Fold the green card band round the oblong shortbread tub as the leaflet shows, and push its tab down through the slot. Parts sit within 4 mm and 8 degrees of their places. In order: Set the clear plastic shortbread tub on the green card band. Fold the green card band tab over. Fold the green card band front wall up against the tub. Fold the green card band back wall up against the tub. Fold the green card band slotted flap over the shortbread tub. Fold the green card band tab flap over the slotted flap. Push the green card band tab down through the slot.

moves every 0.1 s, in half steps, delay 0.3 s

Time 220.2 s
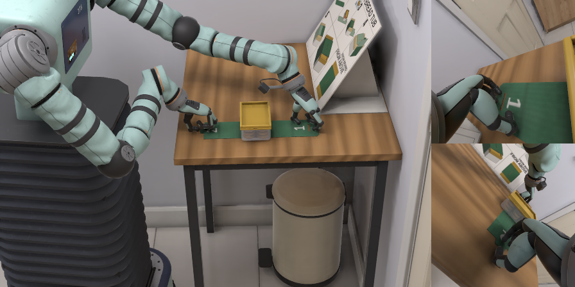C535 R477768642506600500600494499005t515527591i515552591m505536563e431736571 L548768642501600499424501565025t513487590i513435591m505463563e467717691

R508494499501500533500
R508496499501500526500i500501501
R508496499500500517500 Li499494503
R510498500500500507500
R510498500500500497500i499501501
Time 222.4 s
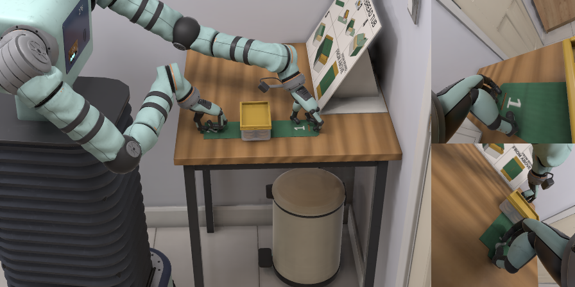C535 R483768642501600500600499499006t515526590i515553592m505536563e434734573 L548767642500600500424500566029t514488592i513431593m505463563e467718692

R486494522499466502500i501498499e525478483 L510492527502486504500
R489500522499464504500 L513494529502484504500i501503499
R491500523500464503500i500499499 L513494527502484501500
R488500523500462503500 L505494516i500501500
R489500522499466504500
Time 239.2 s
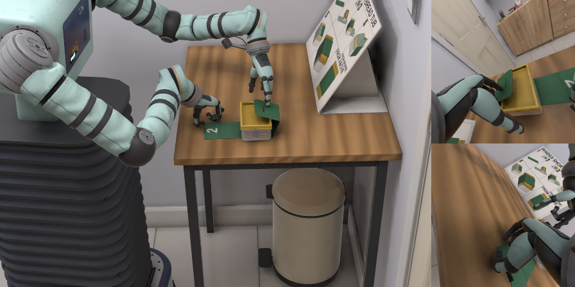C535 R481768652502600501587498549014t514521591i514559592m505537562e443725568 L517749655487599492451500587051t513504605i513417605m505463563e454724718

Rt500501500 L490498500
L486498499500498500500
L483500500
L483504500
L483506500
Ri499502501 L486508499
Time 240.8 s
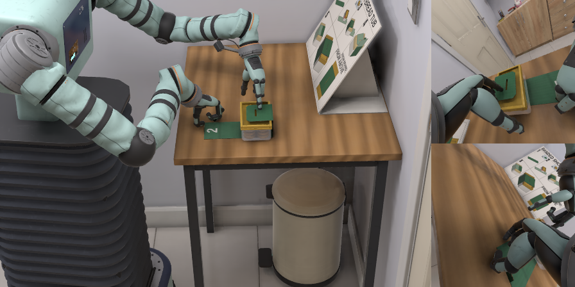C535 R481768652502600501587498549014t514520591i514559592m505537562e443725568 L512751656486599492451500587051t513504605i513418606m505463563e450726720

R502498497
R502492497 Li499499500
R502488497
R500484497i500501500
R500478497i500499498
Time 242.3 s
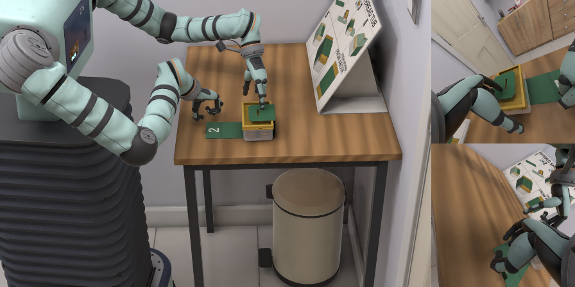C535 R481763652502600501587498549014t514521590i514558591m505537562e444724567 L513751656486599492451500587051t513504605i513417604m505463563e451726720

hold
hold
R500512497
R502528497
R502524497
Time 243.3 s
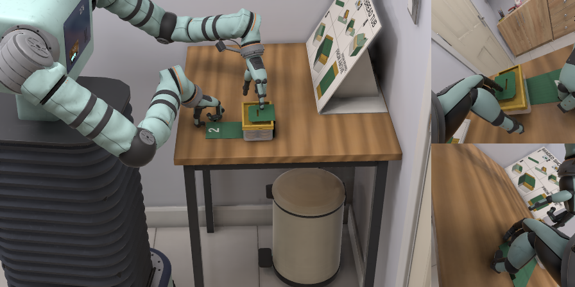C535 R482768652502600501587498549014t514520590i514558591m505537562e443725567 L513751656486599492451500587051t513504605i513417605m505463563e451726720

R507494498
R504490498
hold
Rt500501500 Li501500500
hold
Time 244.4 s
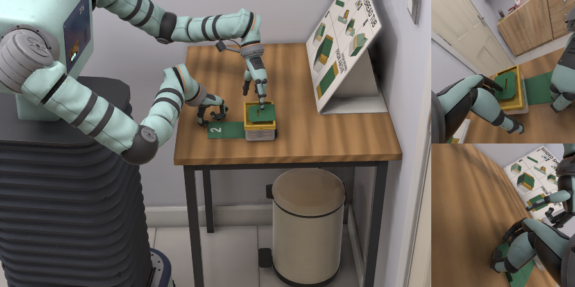C535 R484768652502600501587498549014t514520591i514558592m505537562e445724567 L513751656486599492451500587051t513504605i513417605m505463563e451726720

R501488498 L501496498
R501482498
R501478498
R501476498501500498500
R504472498502500497500t501500500
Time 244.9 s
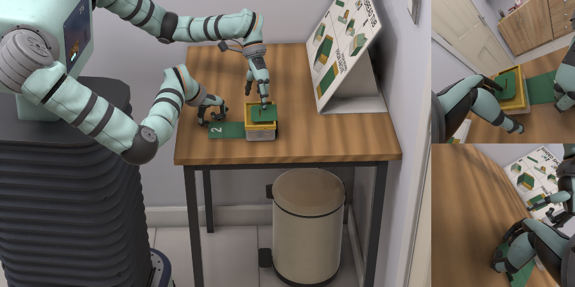C535 R484767652502600501587498549014t514521590i514558592m505537562e445724567 L514751655486599492451500587051t513504605i513417605m505463563e452726719

R507468498504500495500
R511466498503500492500
R511468498503500492500
R506480499504500495500t499500500 Li500501501
R501492498
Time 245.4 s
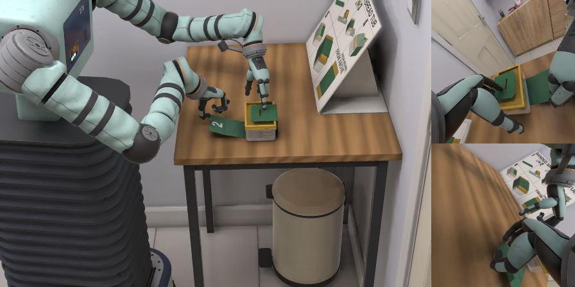C535 R486761652504600502587496549014t514521591i514558592m505537562e446722567 L514751655486599492451500587051t513504605i513417605m505463563e452726719

hold
R498496499
hold
hold
hold
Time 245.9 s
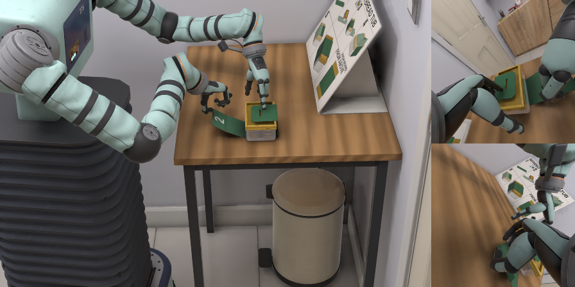C535 R488757652507600504587491549015t514520591i514558592m505537562e447721566 L514751655486599492451500587051t513504605i513417606m505463563e452726719

Rt499501500 L497496498i499500499
Li499500499
Li500499499
Rt500501499 Li500498498
Li500497497
Li500496497
R504490498501500498500 L500498497i500495496
R512478497502500494500 L502498497
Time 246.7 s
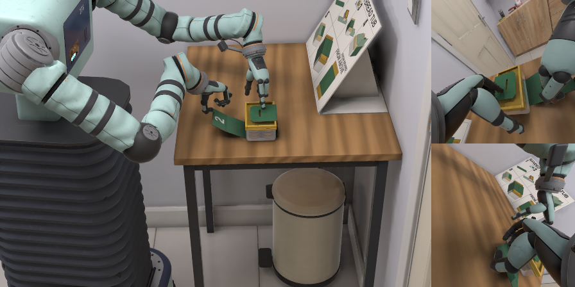C535 R488757652507600504587491549014t514521591i514558592m505537562e447721566 L514751655486599492451500587050t513504605i512420606m505463563e452726719

R518470499503500492500e512484494
R521470498506500492500e513482492 L501496498i501499501
R522472497505500494500 L501496498
R522476497502500494500 Li501501502
R523480499504500495500t500500501
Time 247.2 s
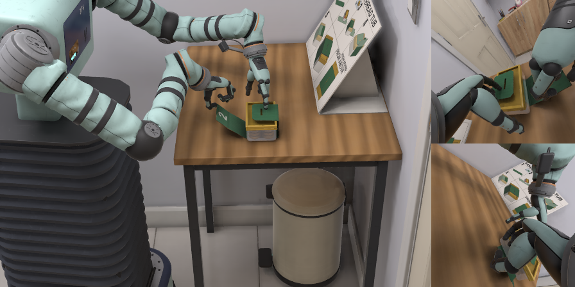C535 R491752652511599506586487549014t514521590i514558592m505537562e448719565 L515751655486599492451500587053t513504605i512414602m505463563e452725718

R523482499504500495500 Li500502502
R504488498501500498500
R474500498496500505500 Li500503501
R452508497492496507500
R446512492488488506500 Li499502500
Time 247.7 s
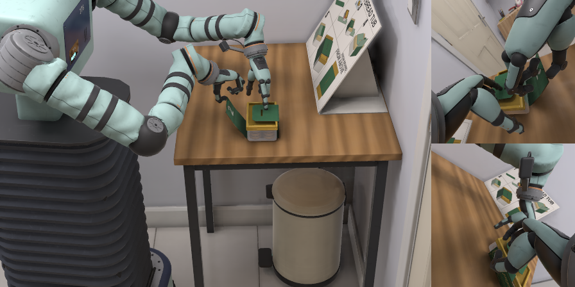C535 R498747652516598509586482548014t514521590i514558592m505537562e450716565 L515751655486599492451500587052t513504605i513415605m505463563e452725718

R452514487486480502500
R463518483486474499500
R470520480485470497500
R474518481485470494500
R477516481485470494500e509480474
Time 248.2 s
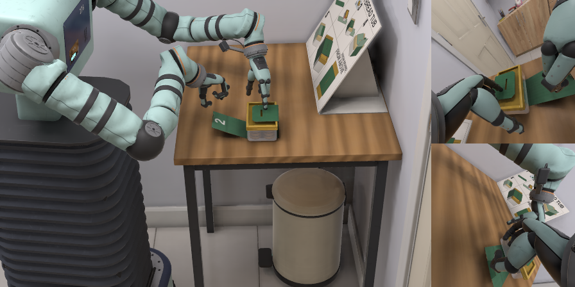C535 R487750650512599502582489557014t514521591i514558592m505537563e449718563 L515751655486599492451500587051t513504605i513417605m505463563e452725718

R478518479486470495500
R477518481486470495500
R475518479485468494500
R480512483488476496500
Li501500500
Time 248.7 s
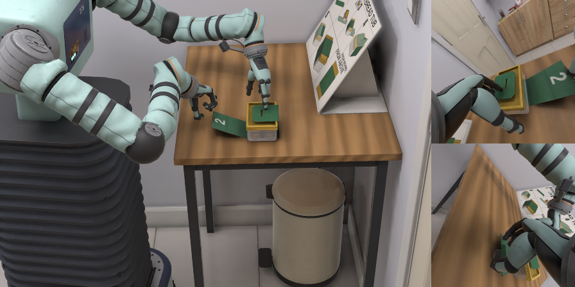C535 R480757644519598491560496580014t514521591i514558592m505537563e450714556 L515751655486599492451500587051t513504605i512418605m505463563e452725718

R497498498499498502500
hold
Li500499500
R500504500500492497500 L500496497500502500500
R503512502499478492500 L503496500500506500500
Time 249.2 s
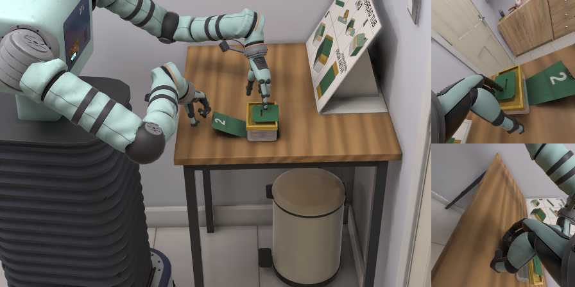C535 R477759642522597488548500588014t514521591i514558592m505537563e451712553 L515751655486599492451500587051t513504605i513417605m505463563e452725718

R506518502496470489500 L503496500500506500500
R506520502496466489500 L503496500
R509520502497466490500
R514520501499466492500
R521514498500470493500
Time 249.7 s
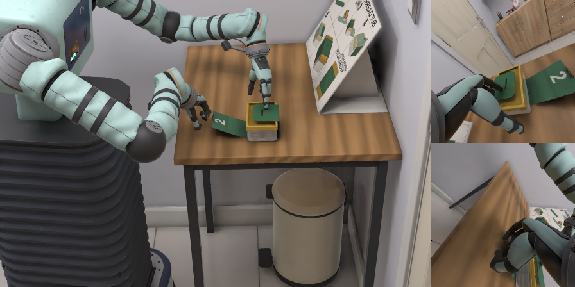C535 R479762642529595489535500594014t514521591i514558592m505537563e451711552 L516751655486599492453500589051t513504605i513417605m505463563e453725718

R528504499500478497500 Li500501500
R527490497500486500500
R518476499
R514466498 Li499500500
R513462499500500500500
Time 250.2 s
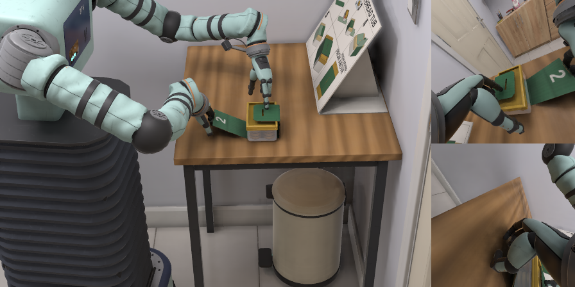C535 R484767643537593497507500600014t514521591i514558592m505537563e455705552 L516751655486599492454500589051t513504605i513417605m505463563e453724718

R518458499
R524454498
R530454497
R537458497 Li500501500
R541462498e514456511
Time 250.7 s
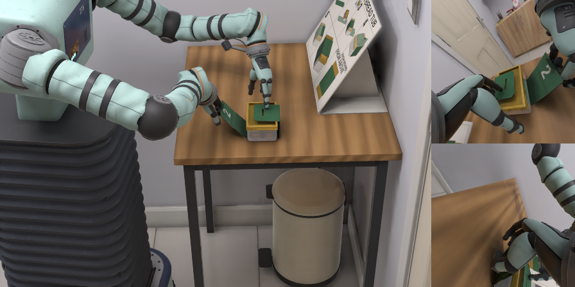C535 R490757643537593498504500600014t514521591i514558592m505537563e459696552 L516751655486599492454500589051t513504605i512417605m505463563e453724718

R544468498e514460515
R547476497
R547482497 Li501501500
R537488497
hold
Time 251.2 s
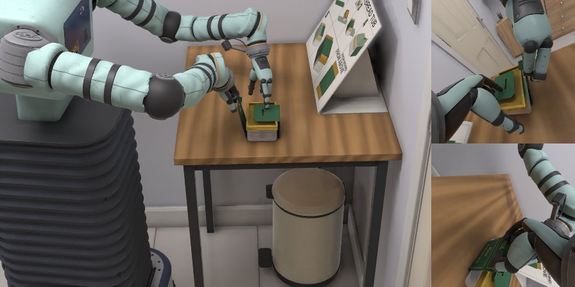C535 R502748642537593498504500600014t514521591i514558592m505537563e462684554 L516751655486599492454500589051t513504605i512417605m505463563e453724718

R501496498
hold
Li499500500
hold
hold
hold
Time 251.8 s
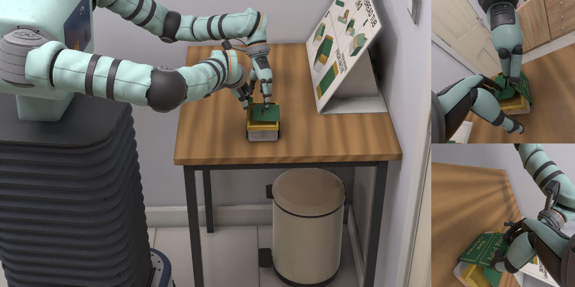C535 R509746642537593498504500600014t514521591i514558592m505537563e463682557 L516751655486599492454500589051t513504605i513418605m505463563e453724718

hold
R511500498
R525504496 Li501500501
R524506498
R517508497
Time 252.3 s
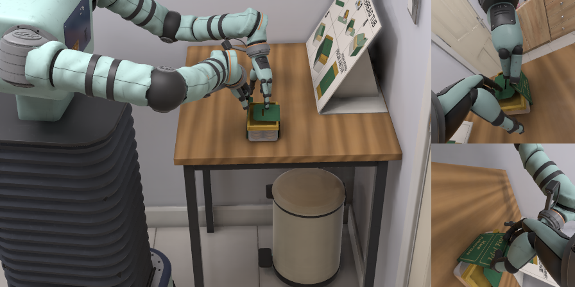C535 R509746642537593498504500600014t514521591i514558592m505537563e463682557 L516751655486599492454500589051t513504605i512417605m505463563e453724718

R511510498
R506512499i500499500
R503512500
R501510498t500499500
hold
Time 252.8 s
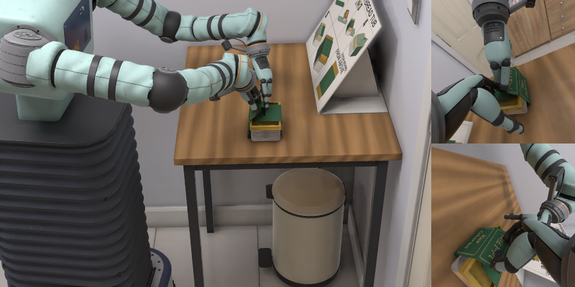C535 R515749642537593498504500600014t514521591i514558592m505537563e464684560 L516751655486599492454500589051t513504605i513417606m505463563e453724718

Rt500499499 Li500501499
Ri500501500
hold
Rt500500501
R498498499
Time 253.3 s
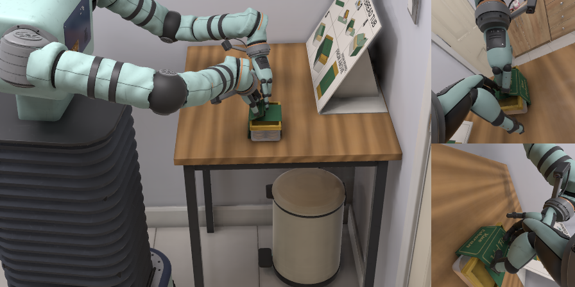C535 R515751642537593498504500600014t514520590i514557591m505537563e463686560 L516751655486599492454500589051t513504605i513418606m505463563e453724718

R498496499
R494490498i499501501
R490484497 Li500499500
R484484498i500499500
R478486499i500499500 L498496499
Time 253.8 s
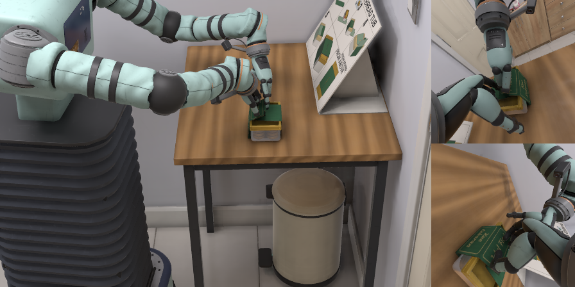C535 R515751642537593498504500600014t514521591i514558591m505537563e463686560 L516751655486599492454500589051t513504605i513418605m505463563e453724718

R473492500 L508492499i499500501
R473496500 L517486497
R481496499 L522484497
R491496498500498500500 L522484497i500501500
L522484497
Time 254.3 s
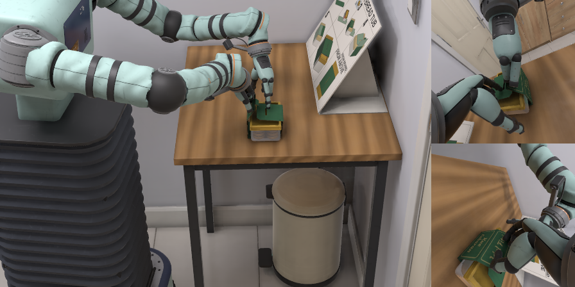C535 R510749642537593498504500600014t514520591i514558592m505537563e463683558 L518750655486599492454500589052t513504605i512416605m505463563e454724717

L525484496
L535490496i501500500
L545498496
L549508494
L549514494
